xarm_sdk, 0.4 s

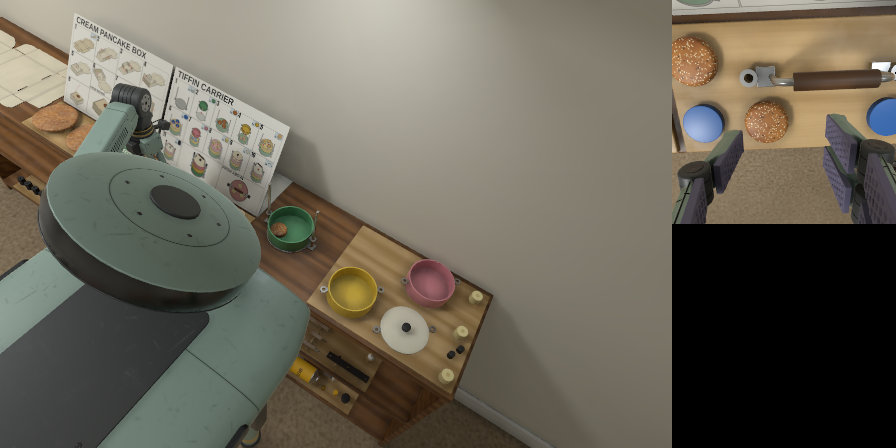R 472 508 106, 0 -1 -100, -4 -100 1, 62. Base. Camera -34 -275 1037, 57 21 -79, 52 -84 15
arm.set_servo_cartesian([471.9, 508.3, 105.6, 179.5, 0.2, -2.1])
arm.set_gripper_position(441)
base.move(0.0, 0.0, 0.0)

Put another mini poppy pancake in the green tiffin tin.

arm.set_servo_cartesian([467.5, 529.1, 80.8, 180.0, 0.0, 0.5])
